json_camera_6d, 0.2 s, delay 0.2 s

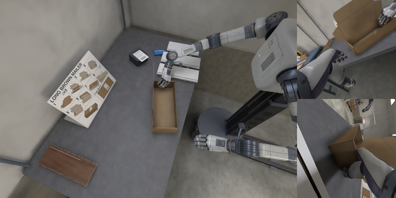R 96 -104 1166, -50 58 64, 16 79 -59, 4, tips 17 37 124, 20 57 125, 3 56 125, -12 57 121, -28 55 109. L 313 232 861, -21 29 93, 95 29 12, 79, tips 15 0 124, 21 -94 125, 4 -94 125, -13 -95 121, -27 -94 107. Base. Camera 982, 0 -50 -86
{"right": {"position": [0.096, -0.104, 1.166], "rotation": [0.849, 0.195, 0.492, 0.162, 0.789, -0.593], "gripper": 0.004, "thumb": [0.017, 0.037, 0.124], "index": [0.020, 0.057, 0.125], "middle": [0.003, 0.056, 0.125], "ring": [-0.012, 0.057, 0.121], "little": [-0.028, 0.055, 0.109]}, "left": {"position": [0.313, 0.232, 0.861], "rotation": [0.234, -0.912, 0.338, 0.949, 0.289, 0.124], "gripper": 0.079, "thumb": [0.015, 0.000, 0.124], "index": [0.021, -0.094, 0.125], "middle": [0.004, -0.094, 0.125], "ring": [-0.013, -0.095, 0.121], "little": [-0.027, -0.094, 0.107]}, "base": [0.000, 0.000, 0.000]}

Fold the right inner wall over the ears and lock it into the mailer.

{"right": {"position": [0.099, -0.105, 1.165], "rotation": [0.848, 0.198, 0.492, 0.162, 0.787, -0.595], "gripper": 0.000, "thumb": [0.016, 0.056, 0.116], "index": [0.020, 0.045, 0.120], "middle": [0.004, 0.049, 0.121], "ring": [-0.012, 0.056, 0.121], "little": [-0.028, 0.054, 0.109]}, "left": {"position": [0.314, 0.232, 0.861], "rotation": [0.235, -0.911, 0.338, 0.949, 0.290, 0.123], "gripper": 0.079, "thumb": [0.015, 0.000, 0.124], "index": [0.021, -0.094, 0.125], "middle": [0.004, -0.093, 0.125], "ring": [-0.013, -0.095, 0.121], "little": [-0.028, -0.096, 0.107]}, "base": [0.000, 0.000, 0.000]}
